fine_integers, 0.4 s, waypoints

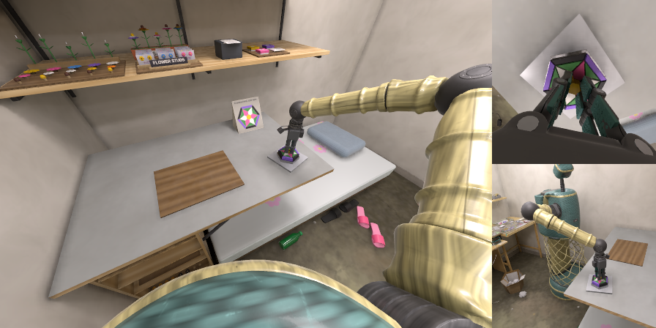R 797 -386 71, 2 0 -100, 91 -42 2, 19. Base. Head -10 44. Camera 131 -16 653, 71 -13 -70, -18 -98 0
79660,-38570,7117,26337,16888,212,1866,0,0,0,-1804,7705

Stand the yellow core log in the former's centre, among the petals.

79726,-38587,6687,26340,16881,224,1309,1,3,1,-1804,7705
